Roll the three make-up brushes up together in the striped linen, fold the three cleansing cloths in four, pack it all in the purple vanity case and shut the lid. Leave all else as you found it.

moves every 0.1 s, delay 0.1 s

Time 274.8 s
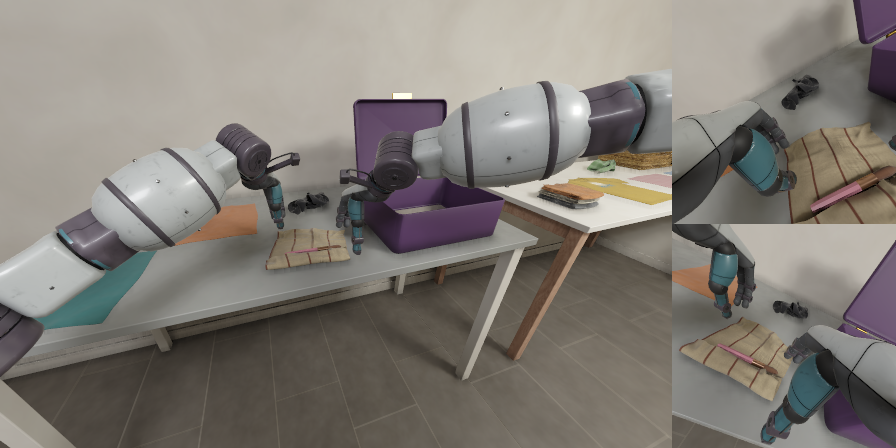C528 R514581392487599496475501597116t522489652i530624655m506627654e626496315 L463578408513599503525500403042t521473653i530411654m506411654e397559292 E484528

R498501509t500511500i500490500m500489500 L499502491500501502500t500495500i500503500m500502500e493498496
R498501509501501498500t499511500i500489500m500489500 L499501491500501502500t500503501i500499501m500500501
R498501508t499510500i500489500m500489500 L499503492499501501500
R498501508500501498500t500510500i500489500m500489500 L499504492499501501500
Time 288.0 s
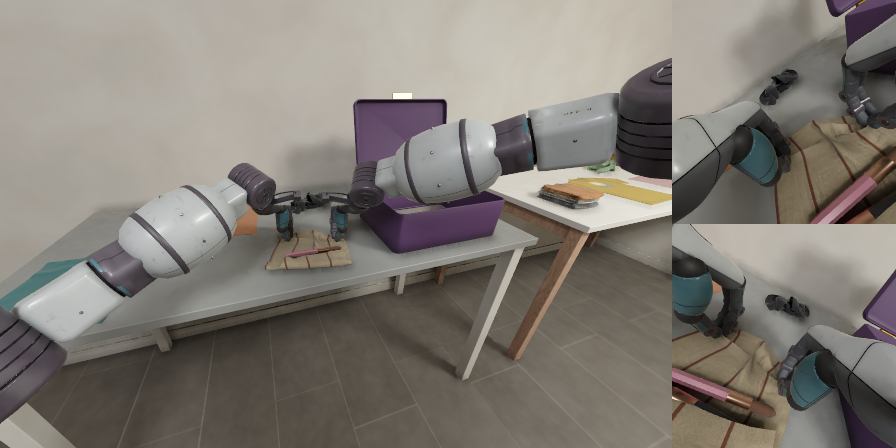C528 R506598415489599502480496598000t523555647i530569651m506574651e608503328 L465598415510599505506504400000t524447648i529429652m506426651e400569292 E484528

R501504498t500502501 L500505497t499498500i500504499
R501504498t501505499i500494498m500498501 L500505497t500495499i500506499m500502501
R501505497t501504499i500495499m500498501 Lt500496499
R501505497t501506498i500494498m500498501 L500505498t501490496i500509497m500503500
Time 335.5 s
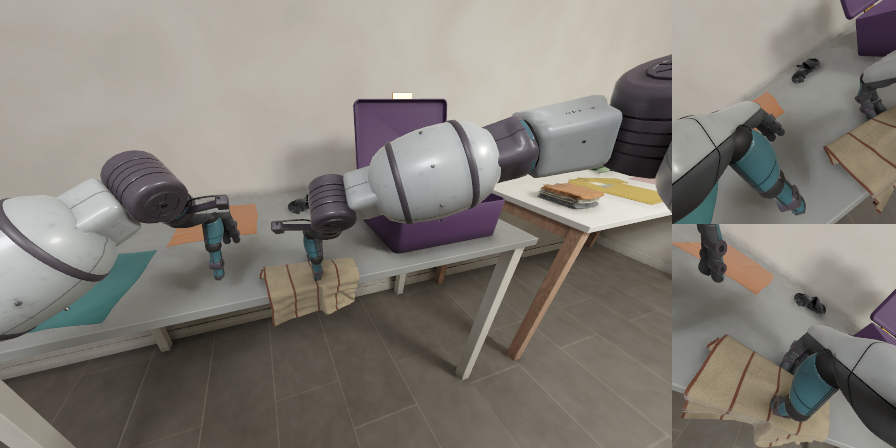C528 R492597378500600501480499598048t521525653i530593654m506594654e605503330 L439582370506600508515507401109t521507653i530378655m506377655e367571259 E484528

hold
hold
Rt501509499i500493499m500497499
R500502500
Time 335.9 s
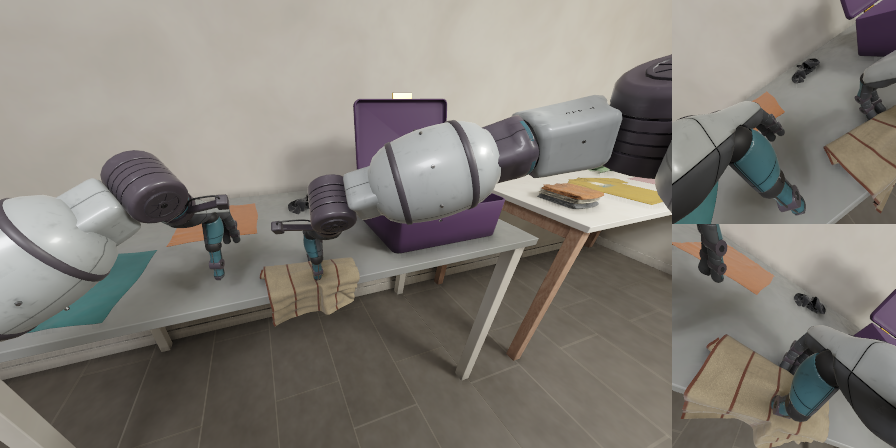C528 R492597378500600501480499598048t522525653i530593654m506594654e605503330 L439582370506600508515507401109t521507653i530378655m506377655e367571259 E484528

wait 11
R500498501
R500496502
R499495505
R499496507t500507499i500495500
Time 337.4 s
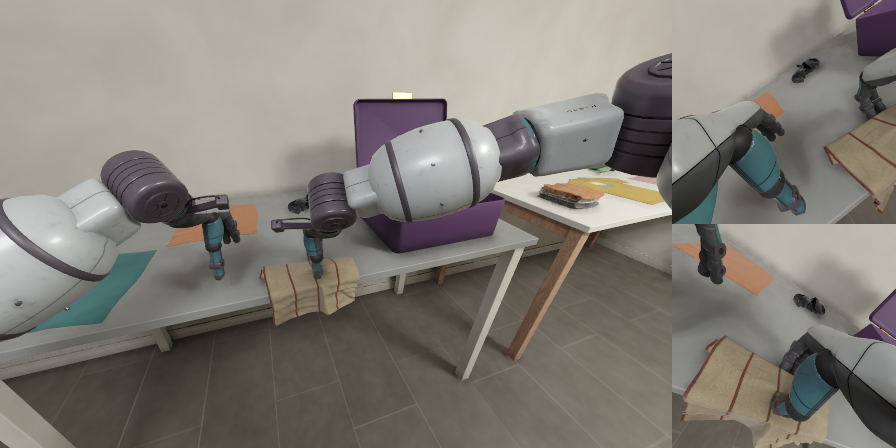C528 R492596378500600501480499598046t522526653i530592654m506593654e605503329 L439582370506600508515507401109t521507653i530378655m506377655e367571259 E484528

R498497510t500504499i500497500m500499500
R498497513t500505500i500496500m500498501
R497498514t500506499m500498500
R497498514t500507499i499495499m500497500
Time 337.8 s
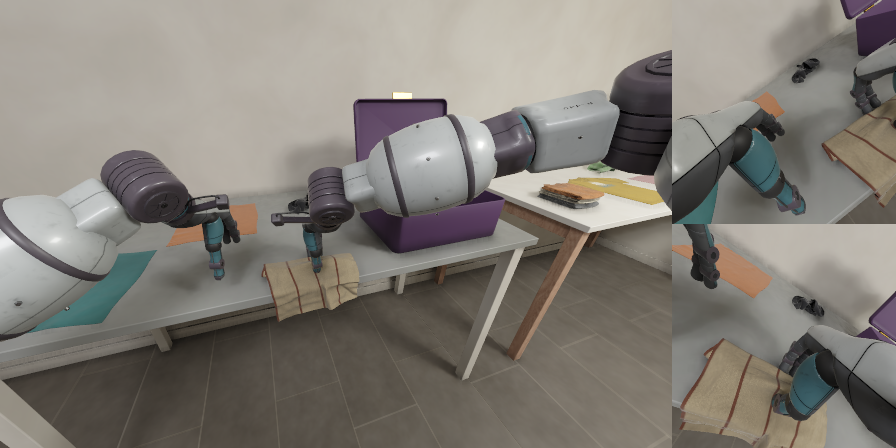C528 R491594382500600501480499598042t522528652i530590654m506591654e604502330 L439582370506600508515507401109t521507653i530378655m506377655e367571259 E484528

R497499514t501508499i499494499m500496499e498506503
R497499514t501508499e500511504
R498499514t500507499i500496500m500496500e500512504
R498498513e499511504
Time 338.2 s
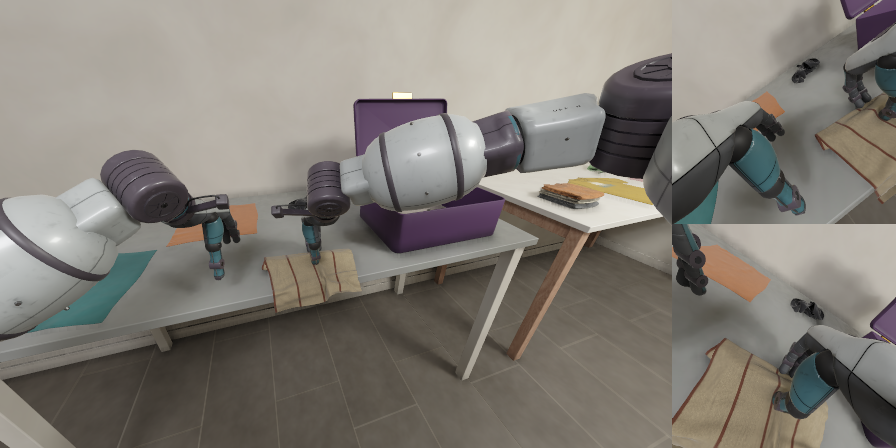C528 R490593388500600501480499598036t522532652i529586654m506590654e602504331 L439582370506600508515507401109t521507653i530378655m506377655e367571259 E484528

R498499513t500507499i500495500m500496500e499508503
R497498513t500507499i500496499m500495499
R497498513
R497497512t500507499i500496499m500495499
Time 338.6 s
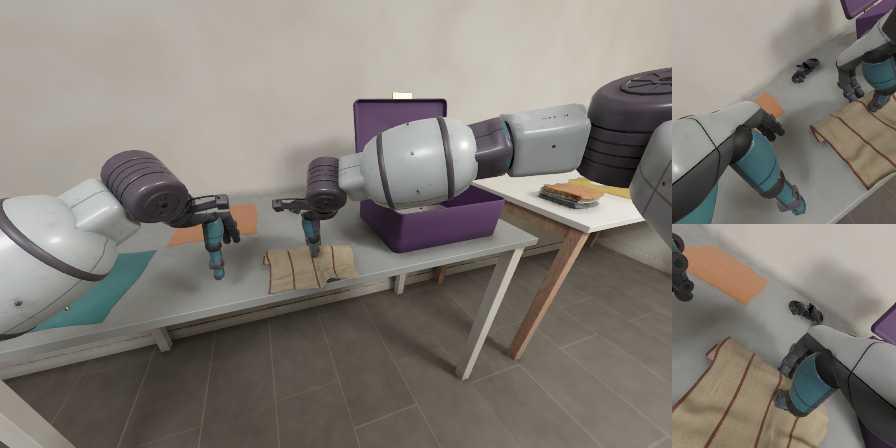C528 R489592394500600501480499598029t522536652i529582654m506587654e601507332 L439582370506600508515507401109t521507653i530378655m506377655e367571259 E484528

R498498511
R499498510t500503500i500497500m500498500
R499498508t499494502i501504502m500501501
Rt499496502i501501502m500498501
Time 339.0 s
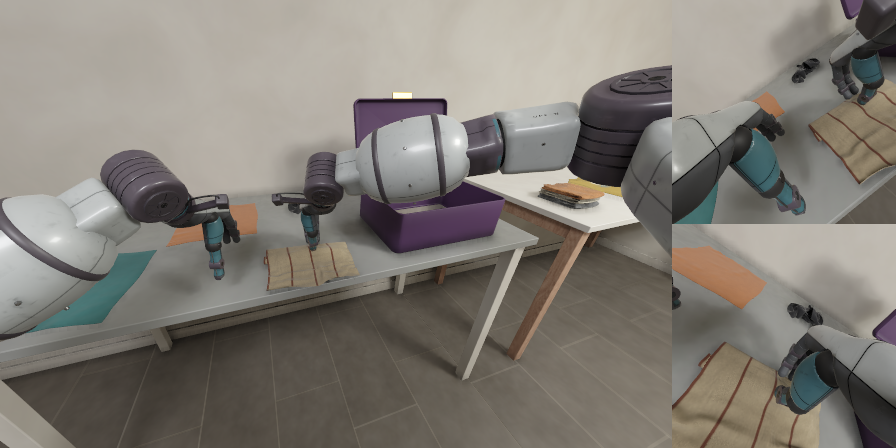C528 R488591398500600501480499598018t522542651i529578653m506582653e599507333 L439582370506600508515507401109t521507653i530378655m506377655e367571259 E484528

Ri500499501m500496501
R500500500i500499500m501500500
Rt500498500m500499500
R500495500t500495500i500504500m500504500
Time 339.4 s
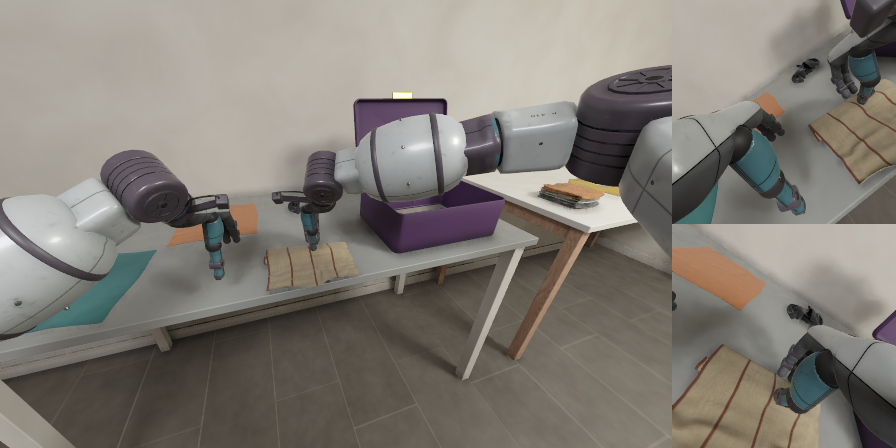C528 R488591399500600501480499598021t521538653i530579655m506580655e598507333 L439582370506600508515507401109t521507653i530378655m506377655e367571259 E484528

R500488499t500491500i500507500m500506500
R501484496502500501500t500492500i500508500m500507500
R502485492505500501500
R503488488508500501500
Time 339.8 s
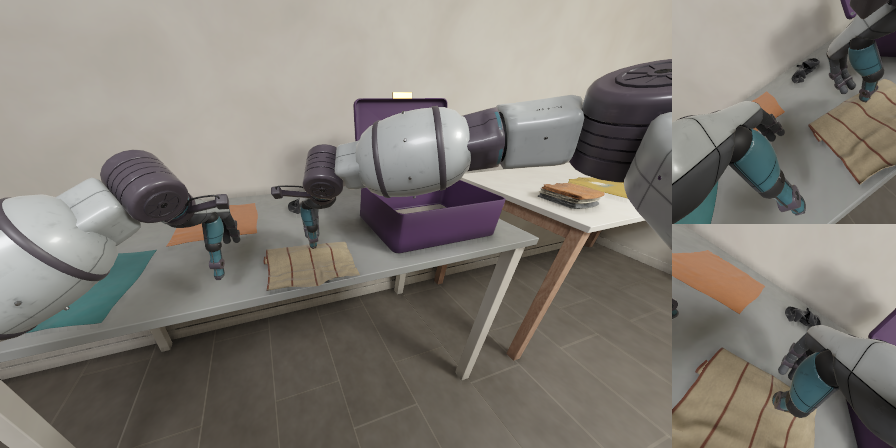C528 R488587399499600502480498598035t521530653i530586655m506586654e599505332 L439582370506600508515507401109t521507653i530378655m506377655e367571259 E484528

R504491485509500502500
R503494488506500502500
hold
hold
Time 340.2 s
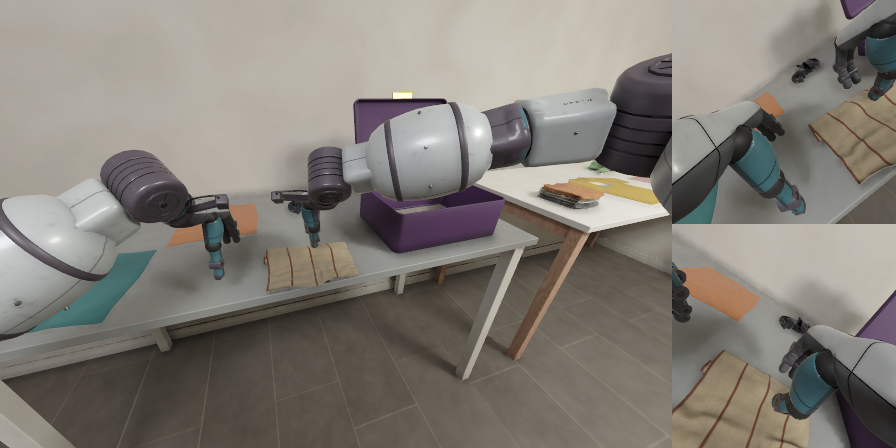C528 R489583394497599513480486597039t521528653i530588655m506588655e604503330 L439582370506600508515507401109t521507653i530378655m506377655e367571259 E484528

hold
R500500500500500500500
hold
Rt502500500i500502500
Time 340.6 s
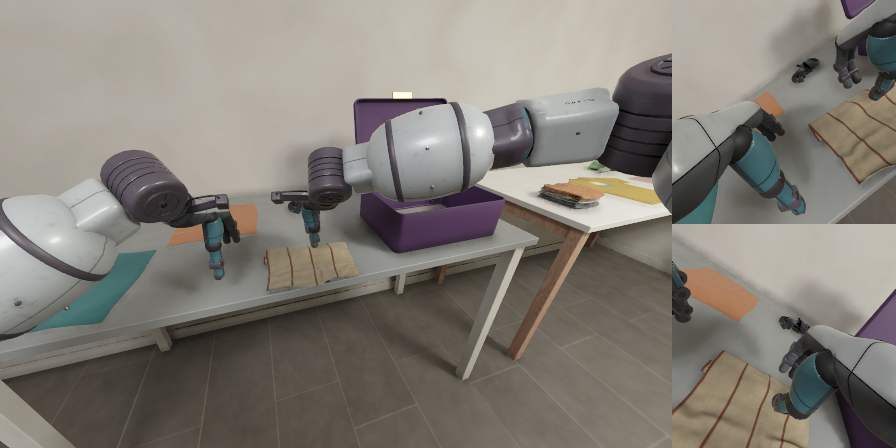C528 R489583394497599513480486597039t521528653i530588655m506588655e604503330 L439582370506600508515507401109t521507653i530378655m506377655e367571259 E484528

Rt526512500i501514501m500510503
Rt555536488i503549493m500532505
Rt562560468i506571478m500570494
Rt537573449i506564471m500583473
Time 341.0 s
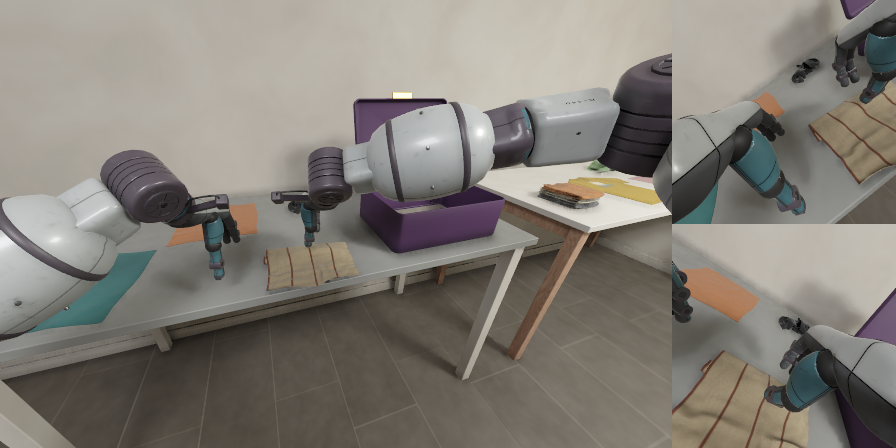C528 R489583394497599514480486597044t549540653i531608655m506601658e605503330 L439582370506600508515507401109t521507653i530378655m506377655e367571259 E484528

Rt495569448i504534478m501563468
Rt487541467i502514488
Rt491517486i501508491m500511489
Rt493505497i501507492m500504496
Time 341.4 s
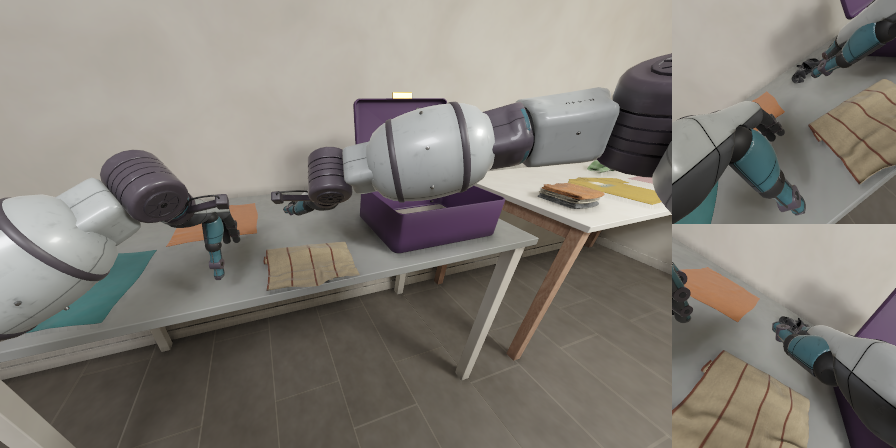C528 R489583394497599514480486597034t580623594i537670627m506685630e604503330 L439582370506600508515507401109t521507653i530378655m506377655e367571259 E484528

R500502499501500500500t494502501
R501506495503500500500t498501501i500502498
R503511491505500501500t499501500
R504517488507500502500
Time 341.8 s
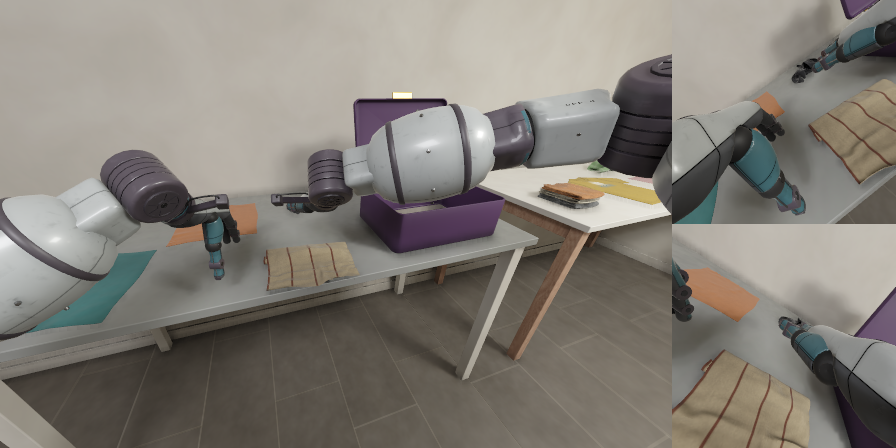C528 R489584393497599515480484597036t574627592i538677619m506689626e605504330 L439582370506600508515507401109t521507653i530378655m506377655e367571259 E484528

R504521485509500502500t497501500
R504522484510500502500t498501500
R504523485510500502500t498501500e507520503
R503523486509500502500e505522504
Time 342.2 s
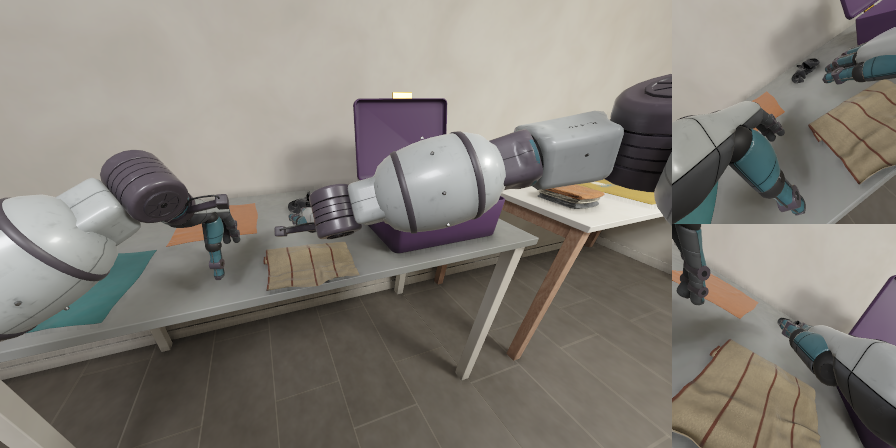C528 R491591388494596528481472594035t573628592i538677619m506689626e608509330 L439582370506600508515507401109t521507653i530378655m506377655e367571259 E484528

R503524486509500502500t501500500
R502524487509500502500t502499500
R502524488508500501500
R502521490506499501500
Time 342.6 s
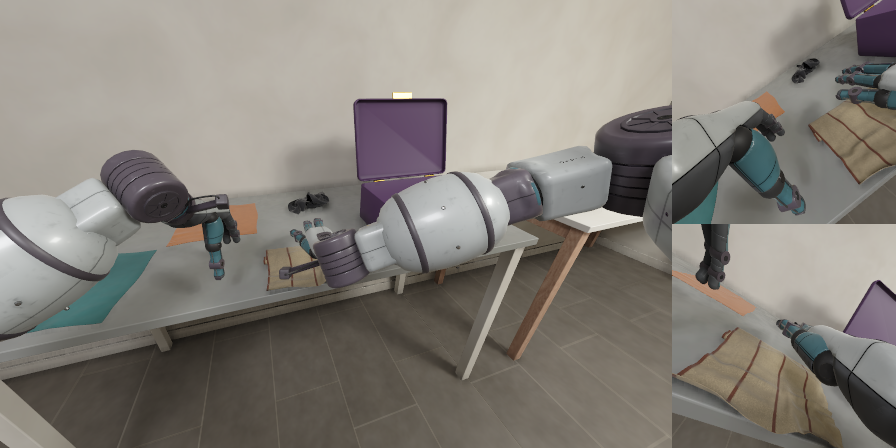C528 R492601383490591541482458589036t575627592i538677619m506689626e609518332 L439582370506600508515507401109t521507653i530378655m506377655e367571259 E484528

R502518491505499501500t498501500
R502514494504500501500t497501500
R500511496
R500505498501500500500
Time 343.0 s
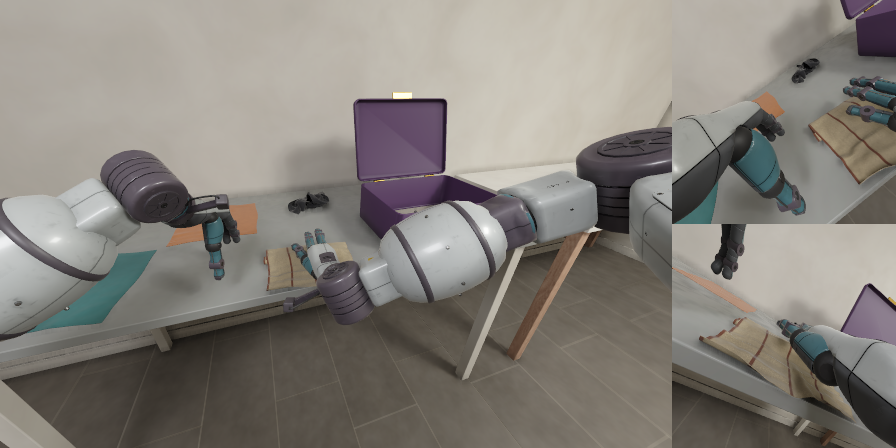C528 R493608379488587548482451585035t574628592i538677619m506689626e609525333 L439582370506600508515507401109t521507653i530378655m506377655e367571259 E484528

R500502499
hold
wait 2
R500501500
R500503500
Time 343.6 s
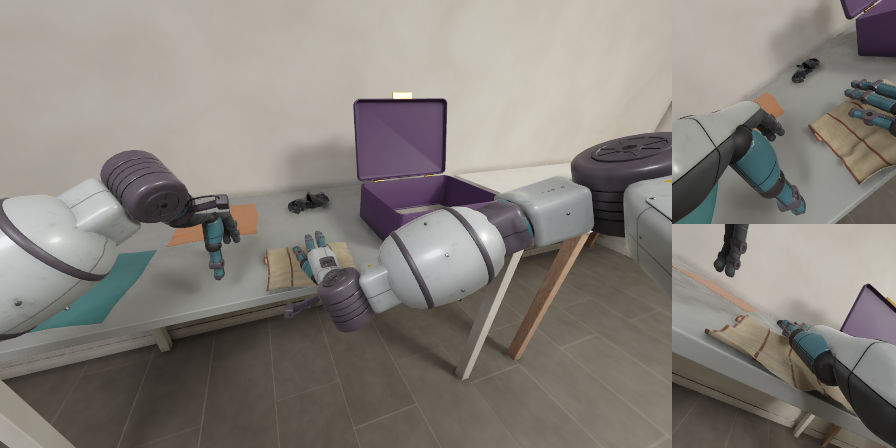C528 R493610379488587549482450585035t572628592i538677619m506689626e608526333 L439582370506600508515507401109t521507653i530378655m506377655e367571259 E484528

R500504500
R500504500
R500503500
R500503500
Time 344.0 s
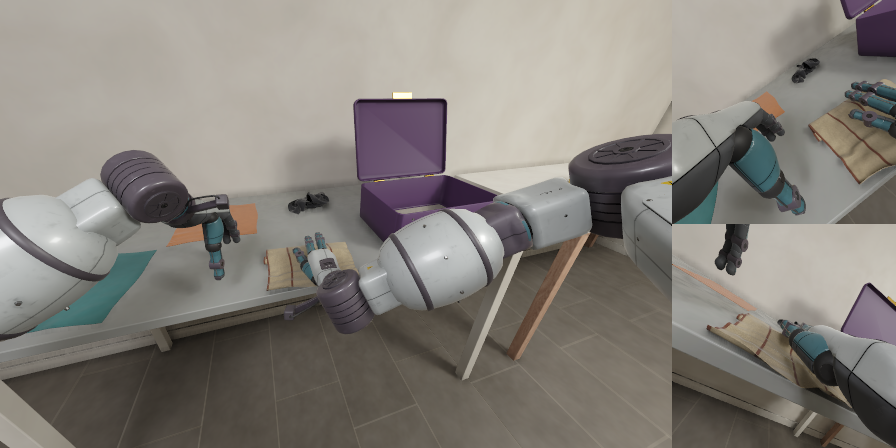C528 R493611379488587548482450585035t572628592i538677619m506689626e608527334 L439582370506600508515507401109t521507653i530378655m506377655e367571259 E484528

R500503500
R500503500
R500503500
R500504500
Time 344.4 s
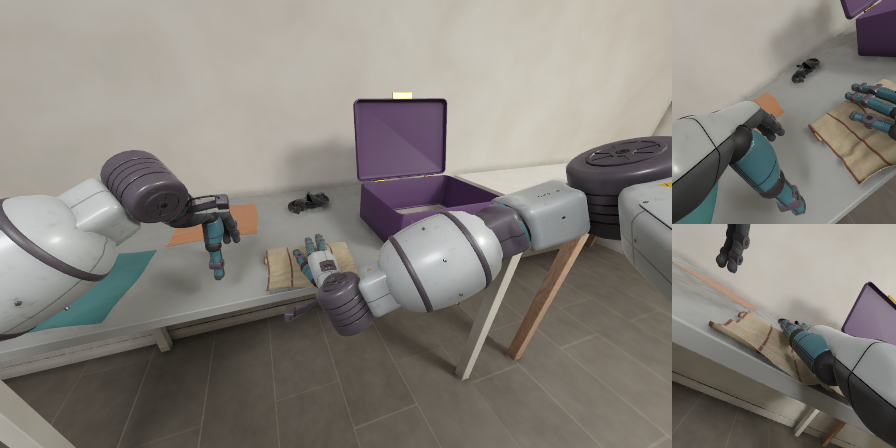C528 R493612379488587548482450585035t572628592i538677619m506689626e608527334 L439582370506600508515507401109t521507653i530378655m506377655e367571259 E484528

R500504500
R500503500
R500503500
R500504500
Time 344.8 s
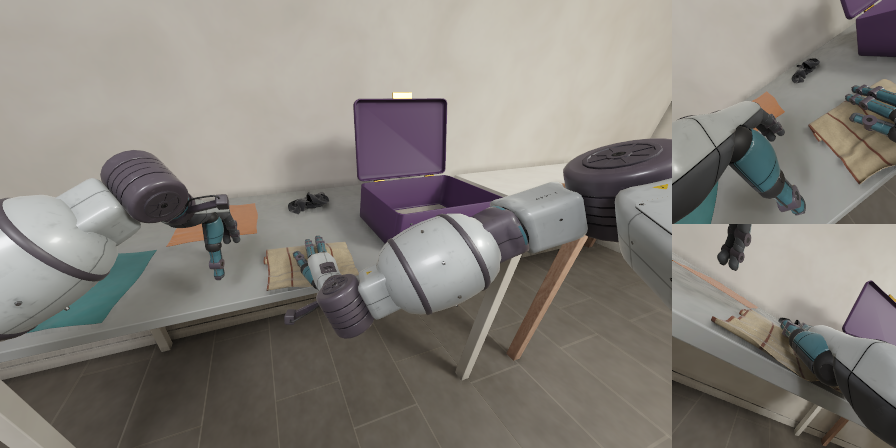C528 R493614379488587548482450585035t572628592i538677619m506689626e607528334 L439582370506600508515507401109t521507653i530378655m506377655e367571259 E484528

R500504500
R500503500
hold
hold
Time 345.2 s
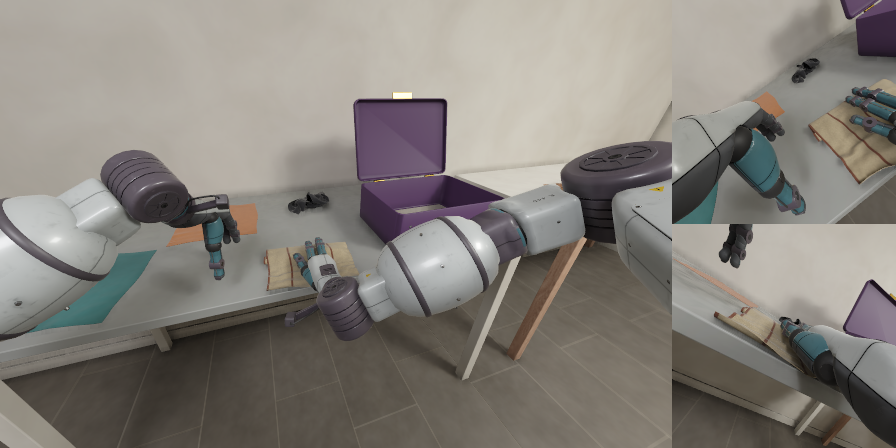C528 R493615378488587548482450585035t572628592i538677619m506689626e607529334 L439582370506600508515507401109t521507653i530378655m506377655e367571259 E484528

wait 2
R500501501
hold
R500502500
R499502502
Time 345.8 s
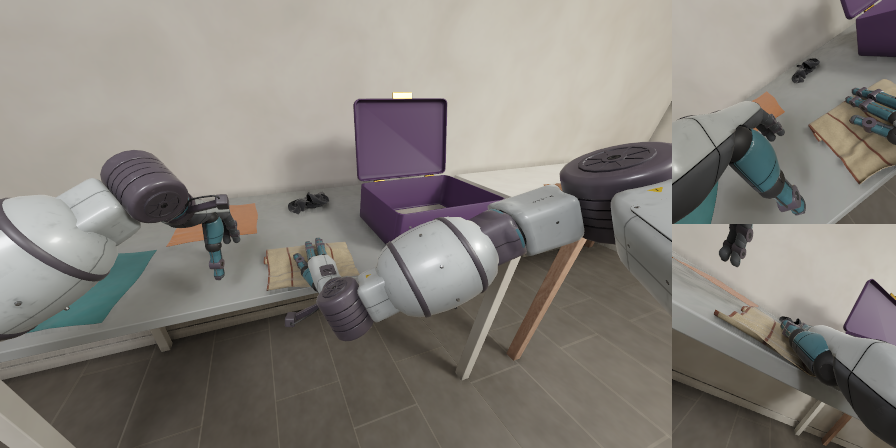C528 R493616379488587548482450585035t572628592i538677619m506689626e607529334 L439582370506600508515507401109t521507653i530378655m506377655e367571259 E484528

R499502506
R499501508
R498502509
R498502509
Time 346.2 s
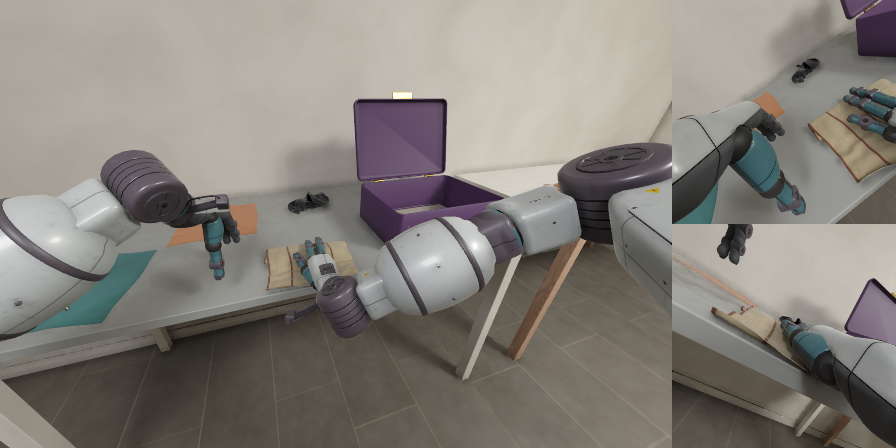C528 R492616381488587549482450585035t572628592i538678619m506690626e606530335 L439582370506600508515507401109t521507653i530378655m506377655e367571259 E484528

R499502509
R499501508
R498501509i500498502
R498501509
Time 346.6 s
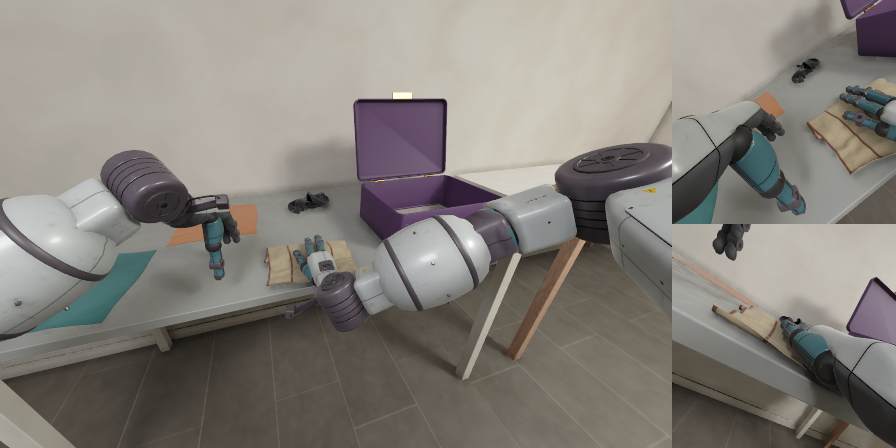C528 R492617385488586549482450585035t572628592i538678618m506690626e605530335 L439582370506600508515507401109t521507653i530378655m506377655e367571259 E484528

R498501509i500498503
R498501508
R498501509
R499501509i500498502
